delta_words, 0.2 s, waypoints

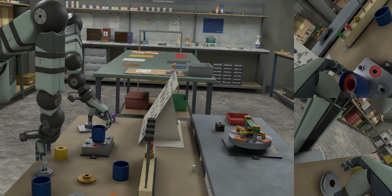R -322 458 1072, -1 100 0, -45 -1 89, 74, tips 12 -4 105, 20 83 105, 6 82 106, -8 34 56. L -170 408 1319, -2 100 -1, -100 -1 6, 47, tips 13 -7 105, 21 -66 105, 5 -67 105, -9 -36 47. Base. Camera 502, 1 21 98, 100 -4 0

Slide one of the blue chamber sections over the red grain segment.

R tipaway 0t500500500i500500500m500500500r500500500 L down 6 near 1 close 15t501485499i499507499m500507499r500500500 B500500500
